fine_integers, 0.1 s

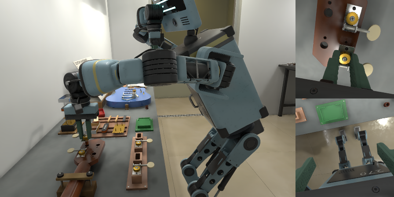R 299 16 339, 0 0 -100, 0 -100 0, 110. L 593 326 91, 0 0 -100, 100 -5 0, 19. Base. Camera 376 1026 430, -3 -96 -28, -100 4 -4
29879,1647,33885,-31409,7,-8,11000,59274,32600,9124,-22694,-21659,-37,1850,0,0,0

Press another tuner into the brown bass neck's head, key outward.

29883,1646,33884,-31409,8,-6,11000,59300,32595,9148,-22673,-21675,-3,0,5,0,0
